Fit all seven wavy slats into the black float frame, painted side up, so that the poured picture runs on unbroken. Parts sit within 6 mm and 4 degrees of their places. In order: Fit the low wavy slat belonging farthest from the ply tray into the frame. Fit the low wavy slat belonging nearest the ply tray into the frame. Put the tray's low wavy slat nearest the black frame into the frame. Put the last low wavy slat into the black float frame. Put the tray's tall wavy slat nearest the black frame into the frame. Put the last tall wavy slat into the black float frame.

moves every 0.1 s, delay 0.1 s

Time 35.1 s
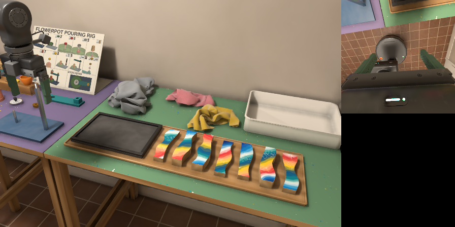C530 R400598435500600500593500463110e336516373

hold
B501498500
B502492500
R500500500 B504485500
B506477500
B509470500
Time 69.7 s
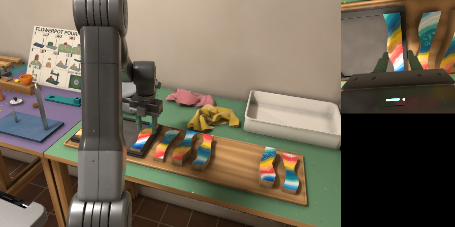C530 R481647471500600501594500467043e465529403

R530485488500504500500
R531496488500505500500
R529503489499504500500
R522505491499503500500
R514503494500502500500
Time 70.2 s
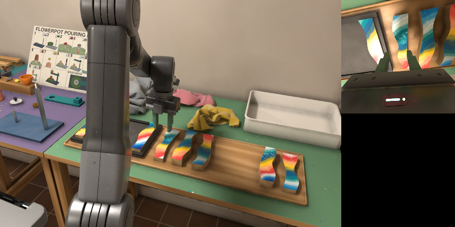C530 R496643465500600500592500460043e471526397

R506501496
hold
R500499499
hold
R500500499
R500505499
R500512499
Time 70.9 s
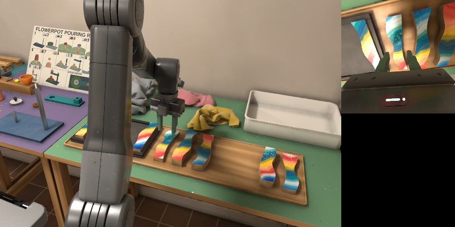C530 R499644464500600500591500459043e473527398

R500517499
R500520499
R500521499
R500519500
R500515499
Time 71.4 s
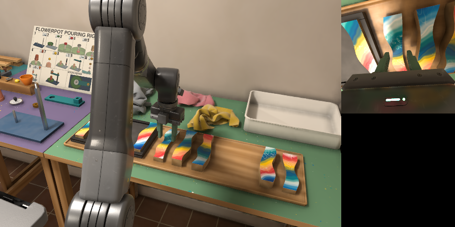C530 R499653464500600500591500459043e474530403

R499509499
R499504499
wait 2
R500499499500500500460
R500499499500500500460
R500499499500500500460
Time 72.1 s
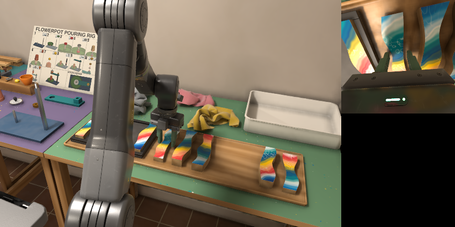C530 R499658465500600500591500459043e474532407

hold
R500499499500500500472
hold
hold
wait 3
R500492499
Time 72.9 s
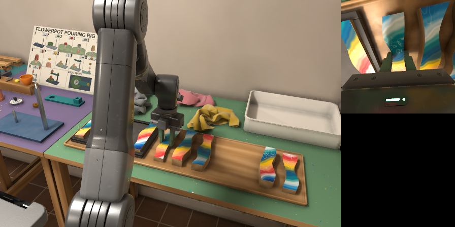C530 R499658465500600500591500459028e474532407

R499484499
R495475500
R489472503501500500500
R476476509
R464484514501500499500
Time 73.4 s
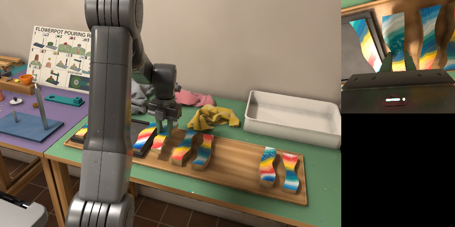C530 R493647467500600501591501459028e471527399

R453494518502500499500
R448502520
R449505520502500500500
R454504517502500500500
R465502512502500500500
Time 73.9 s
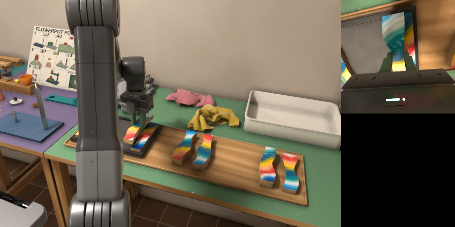C530 R470647476502600503591500459028e462529402

R478502508
R490501503
hold
R500499499
hold
hold
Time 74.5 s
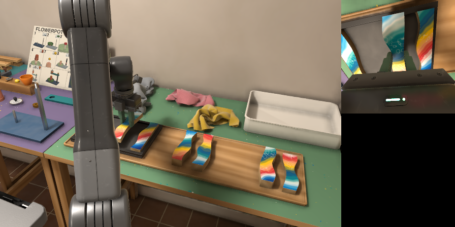C530 R461647479502600505591500459028e457531404

R501501499501499500500
R501504498
R500505498
R500505499
R500505499
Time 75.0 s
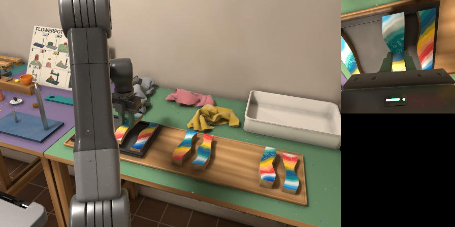C530 R461649479502600505592501460028e457531405

R501505499501499500500
R500504499
R500504499
R500504498
R500504498
